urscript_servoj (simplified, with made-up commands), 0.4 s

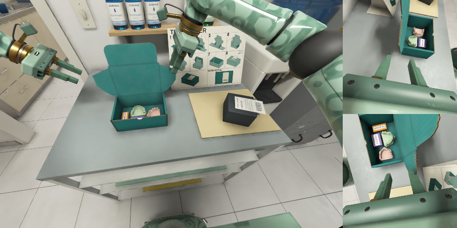R joints 109 24 -78 73 133 -105 -8, 615 -78 221, 9 34 -94, 100 1 9, 39. L joints 95 43 -62 51 154 -111 -45, 647 288 193, 7 -73 -68, -99 -1 -10, 41. Torso joints 225. Base. Head -8 50. Camera 193 -11 454, 64 -9 -77, -14 -99 0
right: servoj([1.9052, 0.4186, -1.3633, 1.2780, 2.3213, -1.8284, -0.1313])
right: rq_move(164)
left: servoj([1.6510, 0.7509, -1.0842, 0.8953, 2.6808, -1.9394, -0.7932])
left: rq_move(159)
set_torso([0.225])
set_base([0.000, 0.000, 0.0000])
set_head([-0.1393, 0.8711])

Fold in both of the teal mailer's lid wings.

right: servoj([1.8870, 0.3248, -1.3240, 1.0191, 2.2995, -1.8411, -0.3031])
left: servoj([1.6096, 0.6860, -1.0168, 0.8771, 2.5954, -1.9113, -0.7924])
set_base([0.000, 0.000, 0.0001])
set_head([-0.1383, 0.8710])
